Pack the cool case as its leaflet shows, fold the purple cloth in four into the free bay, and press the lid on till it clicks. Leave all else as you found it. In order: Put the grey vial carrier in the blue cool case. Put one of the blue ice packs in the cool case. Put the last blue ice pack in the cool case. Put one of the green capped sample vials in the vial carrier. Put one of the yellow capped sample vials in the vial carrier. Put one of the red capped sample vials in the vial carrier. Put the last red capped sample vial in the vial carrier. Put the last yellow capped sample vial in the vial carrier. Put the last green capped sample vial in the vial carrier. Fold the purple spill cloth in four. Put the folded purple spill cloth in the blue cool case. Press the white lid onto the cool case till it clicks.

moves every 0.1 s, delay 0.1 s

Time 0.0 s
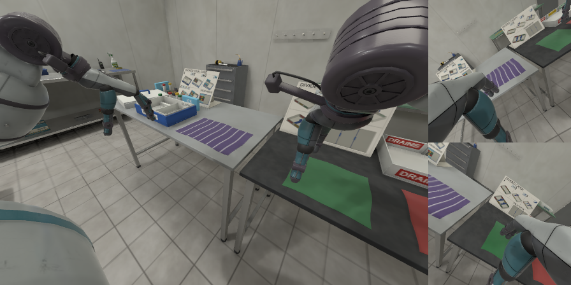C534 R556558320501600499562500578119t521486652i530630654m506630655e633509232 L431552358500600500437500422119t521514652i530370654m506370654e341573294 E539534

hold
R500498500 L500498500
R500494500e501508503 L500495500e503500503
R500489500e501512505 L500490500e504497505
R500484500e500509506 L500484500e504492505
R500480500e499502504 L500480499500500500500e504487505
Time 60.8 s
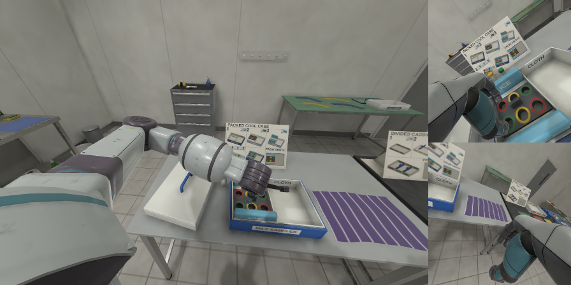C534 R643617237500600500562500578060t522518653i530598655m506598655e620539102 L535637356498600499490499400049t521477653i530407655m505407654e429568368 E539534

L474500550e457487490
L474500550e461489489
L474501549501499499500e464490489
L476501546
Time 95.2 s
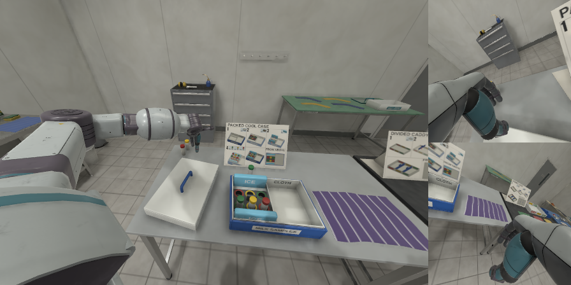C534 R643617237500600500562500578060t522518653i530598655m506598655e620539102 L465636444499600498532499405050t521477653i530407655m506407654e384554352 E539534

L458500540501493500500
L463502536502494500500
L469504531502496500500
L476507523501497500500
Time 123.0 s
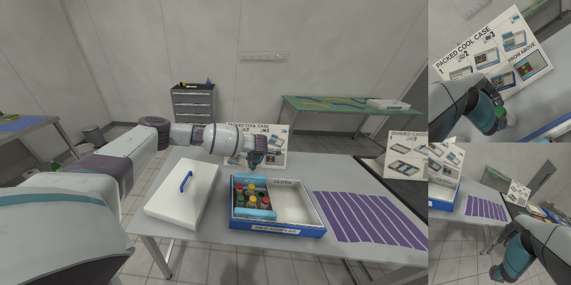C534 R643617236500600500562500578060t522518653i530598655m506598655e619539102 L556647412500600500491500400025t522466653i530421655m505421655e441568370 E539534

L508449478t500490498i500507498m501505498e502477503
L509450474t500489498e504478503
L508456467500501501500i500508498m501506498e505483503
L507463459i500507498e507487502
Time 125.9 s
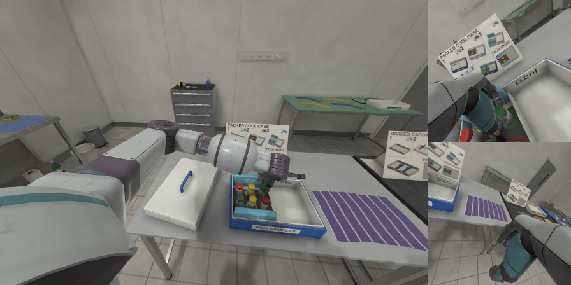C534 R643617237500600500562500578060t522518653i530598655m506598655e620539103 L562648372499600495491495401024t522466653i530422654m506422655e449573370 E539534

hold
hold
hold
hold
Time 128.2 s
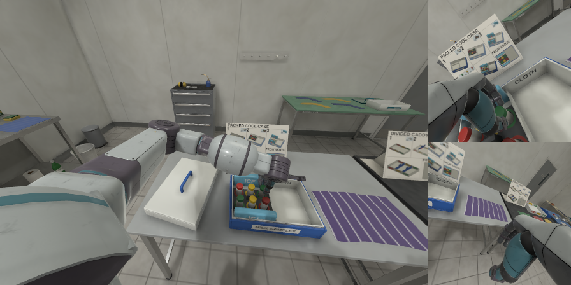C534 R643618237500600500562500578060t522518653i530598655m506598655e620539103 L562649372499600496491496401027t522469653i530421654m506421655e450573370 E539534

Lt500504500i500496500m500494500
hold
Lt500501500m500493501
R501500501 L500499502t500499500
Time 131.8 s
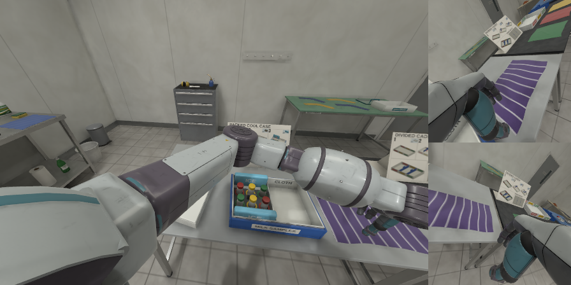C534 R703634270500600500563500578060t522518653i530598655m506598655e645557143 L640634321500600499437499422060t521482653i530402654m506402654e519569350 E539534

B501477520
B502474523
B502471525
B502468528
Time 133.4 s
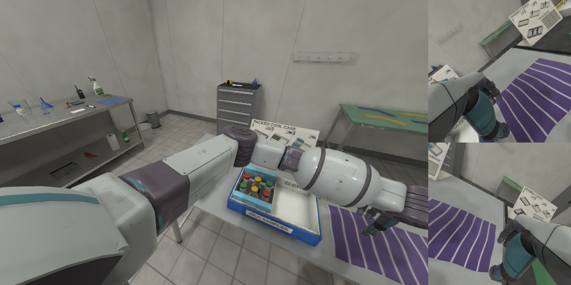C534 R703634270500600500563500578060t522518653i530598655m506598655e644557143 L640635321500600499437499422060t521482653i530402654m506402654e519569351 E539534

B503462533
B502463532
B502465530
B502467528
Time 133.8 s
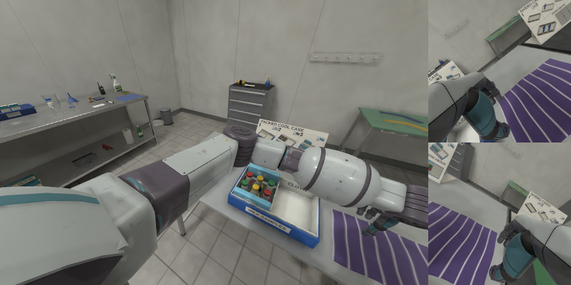C534 R702634270500600500563500578060t522518653i530598655m506598655e644557143 L640635321500600499437499422060t521482653i530402654m506402654e519569351 E539534

B502470526
B501473523
B501476521
B501479518
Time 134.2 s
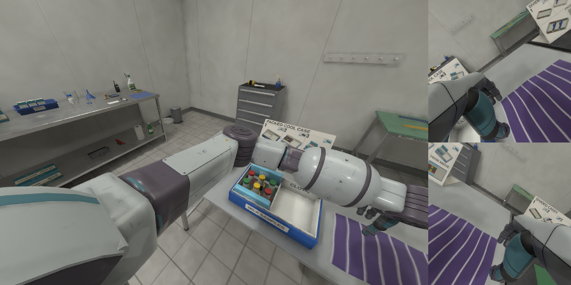C534 R702634270500600500563500578060t522518653i530598655m506598655e644557143 L639635321499600499437499422060t521482653i530402654m506402654e518569351 E539534

B501482516
B501485513
B500489510
B500492506
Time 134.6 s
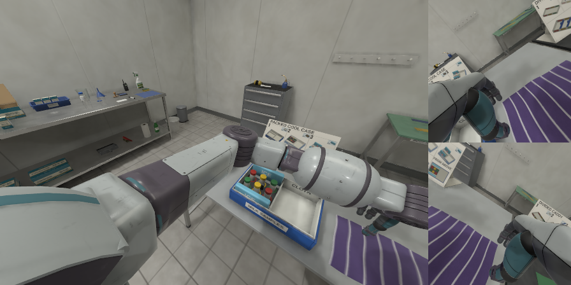C534 R702634270500600500563500578060t522518653i530598655m506598655e645557144 L640635321500600499437499422060t521482653i530402654m506402654e519569350 E539534

hold
hold
hold
hold
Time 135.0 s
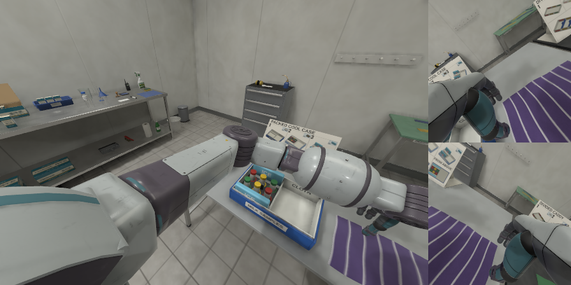C534 R702634270500600500563500578060t522518653i530598655m506598655e646557144 L640635321499600499437499422060t521482653i530402654m506402654e519569350 E539534

hold
hold
hold
E489503
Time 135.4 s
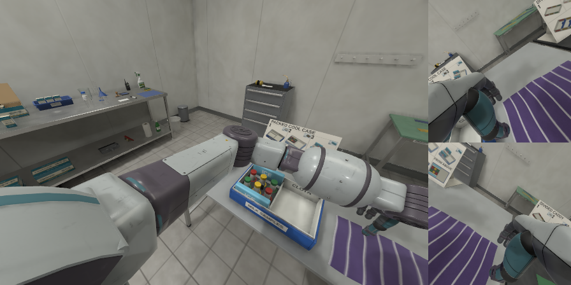C534 R703634270500600500563500578060t522518653i530598655m506598655e646557144 L640635321500600499437499422060t521482653i530402654m506402654e519569350 E539534

E463508
E428516
E395523
E374528
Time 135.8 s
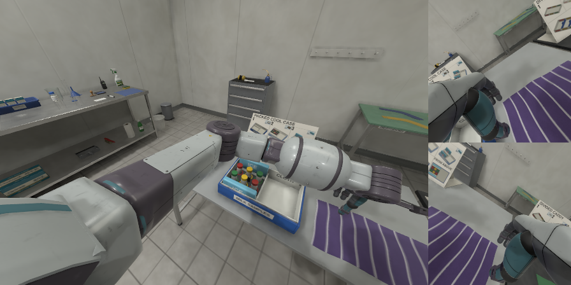C536 R693633302500600500550500587060t522518653i530598655m506598655e658556168 L623634343500600499450499413060t521482653i530402654m506402654e499568352 E530536

E369529
E382526
E411520
hold
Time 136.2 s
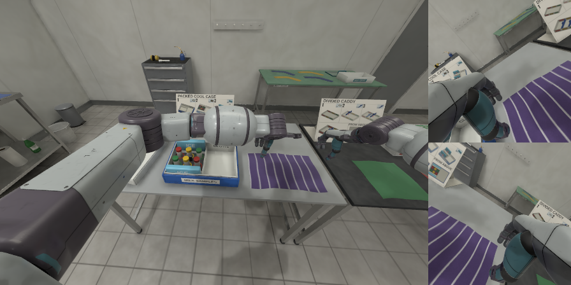C542 R633631388500600500501500600060t522518653i530598655m506598655e667554255 L551631389500600499499499400060t521482653i530402654m506402654e439566336 E500542

hold
hold
hold
hold
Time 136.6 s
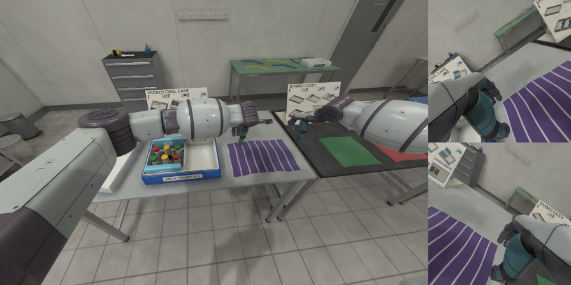C544 R612630404500600500488500599060t522518653i530598655m506598655e663553276 L531631395500600499512499401060t521482653i530402654m506402654e426565328 E493544

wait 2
Le500506499
Le500520496
Le501533492
Le503538490
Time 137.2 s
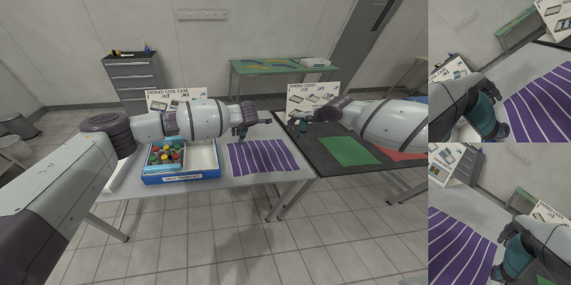C544 R611630404500600500488500599060t522518653i530598655m506598655e663553276 L530631395500600499512499401060t521482653i530402654m506402654e426568327 E493544

L500500500e505538489
Le507538488
Le509538487
Le511536487
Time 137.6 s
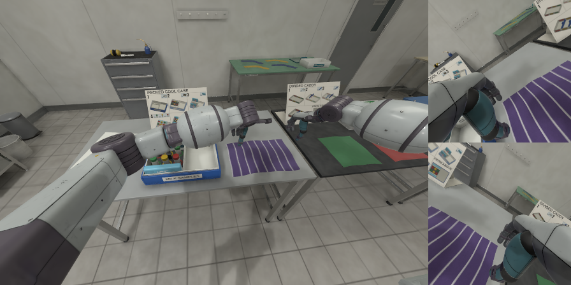C544 R611630404500600500488500599060t522518653i530598655m506598655e663554276 L530631395500600499512499401060t521482653i530402654m506402654e427583323 E493544

Le513536486
Le514534485
Le516533484
Le518531484
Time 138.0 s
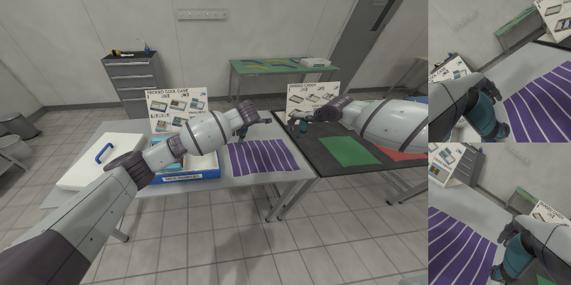C544 R611630404500600500488500599060t522518653i530598655m506598655e663553276 L530631395500600499512499401060t521482653i530402654m506402654e432598317 E493544

Le513523488
hold
hold
hold
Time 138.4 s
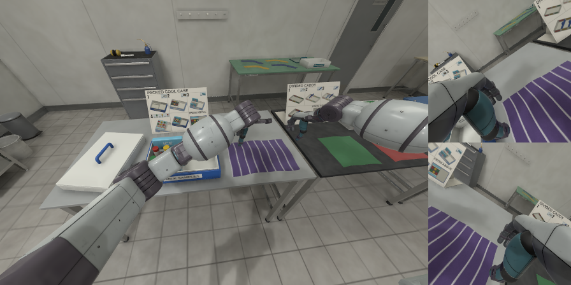C544 R611630404500600500488500599060t522518653i530598655m506598655e663553276 L530631395500600499512499401060t521482653i530402654m506402654e437607313 E493544

R501511500 L500511501
R501523499500501500500 L500522502
R502536499 L500534502500501500500
R503540500500501500500 L501537503
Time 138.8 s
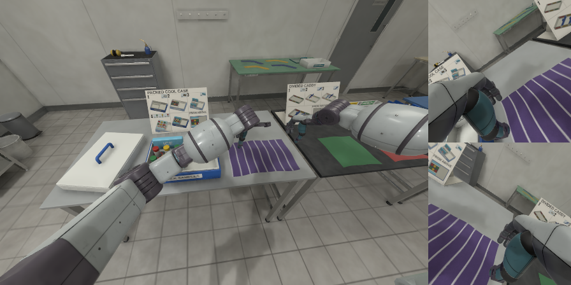C544 R612634405500600500488500599060t522518653i530598655m506598655e662555277 L530635395500600499512499401060t521482653i530402654m506402654e438608312 E493544

R503542499500501500500 L500540503501501500500e498513490
R502541499 L500538502501501500500e498511492
R502534499501501500500 L499532501
R501529499 L500527500500501500500
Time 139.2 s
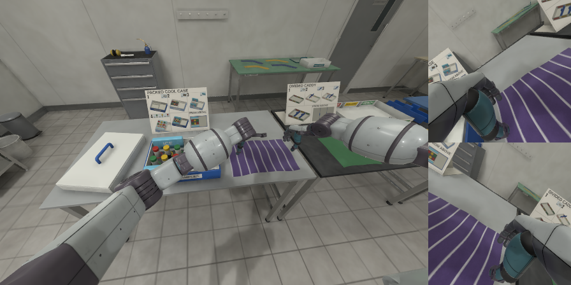C544 R613652404500600499490501599060t522518653i530598655m506598655e661559279 L530652396500600500510500401060t521482653i530402654m506402654e437613308 E493544

R500524499 L501522501
R500522500 L501521500
R501521500 L500521500
R501518500e497504505 L499517500
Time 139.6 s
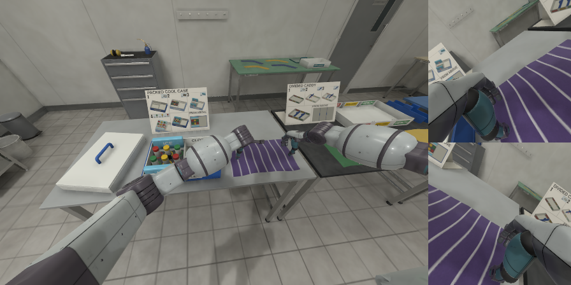C544 R613662404500600500490500600060t522518653i530598655m506598655e659563280 L531661396499600499510499400060t521482653i530402654m506402654e438616306 E493544

R499511500 L500510500
R499504500
R500500500500501500500 L500500500
hold
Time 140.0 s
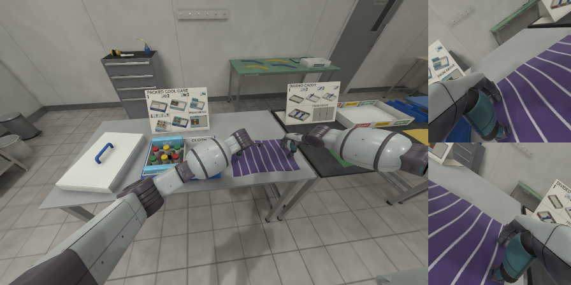C544 R613666404500600500490500600060t522518653i530598655m506598655e658564281 L530665396500600500510500400060t521482653i530402654m506402654e438618304 E493544

hold
hold
R500501500 L500501500
R500502500 L500502500
R500504500 L500504500
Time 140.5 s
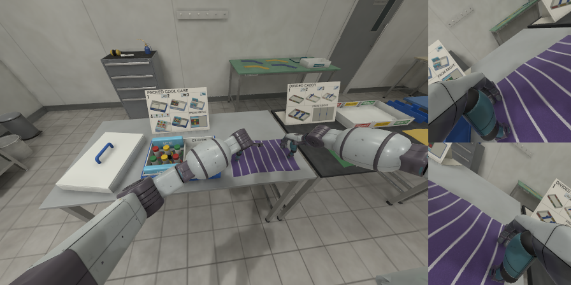C544 R613666404500600500491500600060t522518653i530598655m506598655e658564281 L530665396500600500510500400060t521482653i530402654m506402654e438618304 E493544

R500504500 L500504500
R500505500 L500504500
L500504500
L500505501
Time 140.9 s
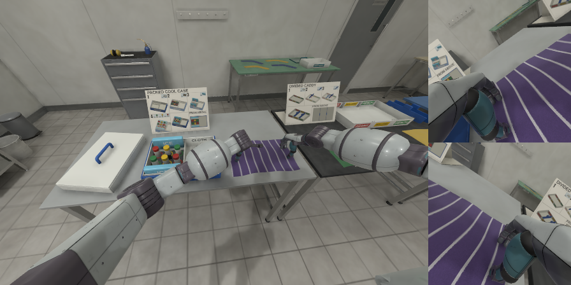C544 R613667404500600500491500600060t521517653i530598655m506598654e658565282 L530666397500600500510500400060t521482653i530402654m506402654e439619304 E493544

R501505500 L500505501i499500500
hold
Rm500501500
Ri500499499 L500505501500500500500
hold
Li500499501
Rt500502500i500499501m500499501 Lt501498500i500501500m500501500
Rt500505500i500496501m500495501 Lt500495500i500505500m500504500
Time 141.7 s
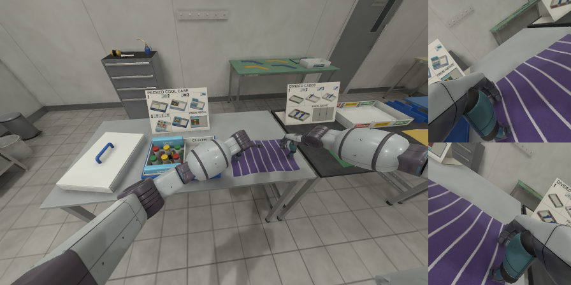C544 R613667404500600500491500600059t521518653i530597654m506598654e658565283 L531666397500600500509500400060t521482653i529402655m506402654e439619305 E493544

Rm500495500 L500504501
Rt500505500i500494500m500495500 Li500505500m500504500
R501504500i500494500m500495500 Lt501495500i500505500m500504500
Rt500505500i500494500m500495500 Li500505500m500504500
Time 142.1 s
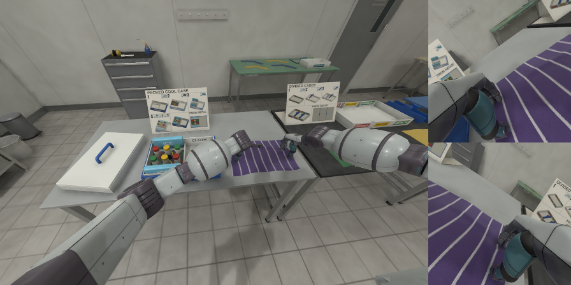C544 R613667404500600500491500600051t521521653i530592655m506593654e658565283 L531666397500600500509500400053t521480653i529406655m506406654e439619304 E493544

Ri500494500m500495500 L499503501t501495500i501505500m500504500
Rt500505500i500494500m500495500 Li501505500m500504500
R500505500t500505500i500494500m500495500 Lt500495500i500505500m500504501
Rt500505500i500494500m500495500 L500504501t500495500i500505500m500504501
